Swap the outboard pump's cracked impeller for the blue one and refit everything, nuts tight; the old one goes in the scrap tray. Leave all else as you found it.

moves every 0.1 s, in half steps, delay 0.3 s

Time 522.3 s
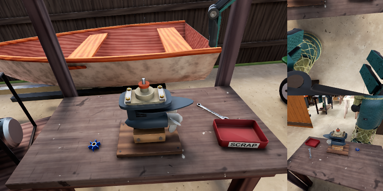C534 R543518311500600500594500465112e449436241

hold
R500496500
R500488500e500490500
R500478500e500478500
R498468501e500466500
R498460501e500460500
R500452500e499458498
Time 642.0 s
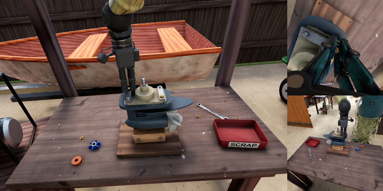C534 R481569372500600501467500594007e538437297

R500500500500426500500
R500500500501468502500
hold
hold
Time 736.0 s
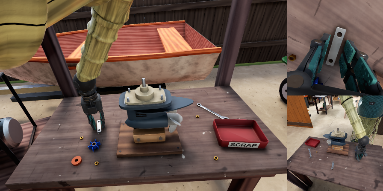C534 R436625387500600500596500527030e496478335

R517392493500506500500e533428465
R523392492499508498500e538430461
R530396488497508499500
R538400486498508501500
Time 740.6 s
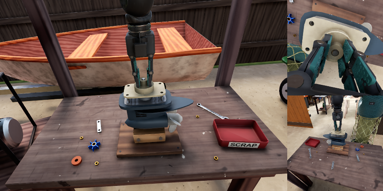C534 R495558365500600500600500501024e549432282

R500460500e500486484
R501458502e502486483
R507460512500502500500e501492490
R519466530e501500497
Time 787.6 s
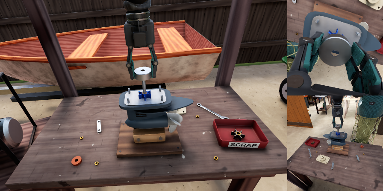C534 R495552365500600500600500502055e551431279

R498542501
R500546500e501520518
R499542498e503522517
R499538498
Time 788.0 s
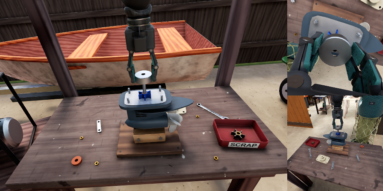C534 R495557365500600500600500502055e550432281

R500520500
R498506501
hold
hold
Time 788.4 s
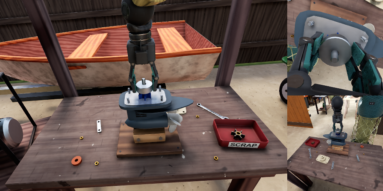C534 R496565365500600500600500502055e550436285

R500510500
R499520498
R499524498
R500524500
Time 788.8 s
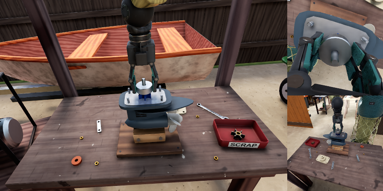C534 R495566365500600500600500502055e550437285

R500526500e501516511
R500532500
R500538500
R500536500
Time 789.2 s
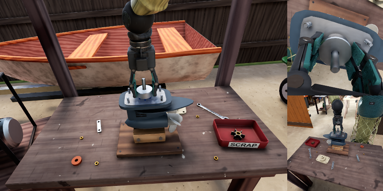C534 R495570365500600500600500502055e549438287

R500530500
hold
hold
hold
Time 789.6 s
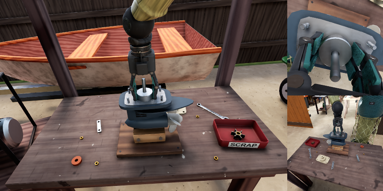C534 R495573365500600501600500501055e549440289

R502514499
R502504499500500500512
R500502500
R500502500
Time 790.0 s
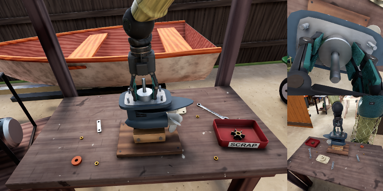C534 R495573365500600501600500501055e549440289

hold
hold
hold
hold
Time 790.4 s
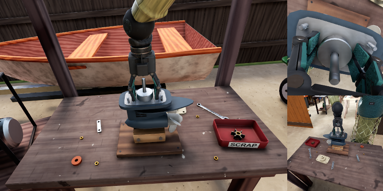C534 R496574365500600500600500501067e548440289

R500486500
R500472500e508494486
R497458499
R500448500498500501483
R506430510
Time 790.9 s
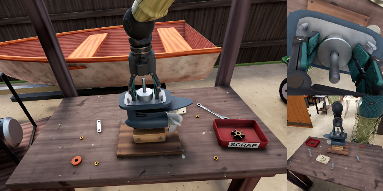C534 R496573365500600501600500501067e549439288

R514422522500502500500e507480471
R531436544e507496487
R549462567500504500500e503512510
R558488584e499526528
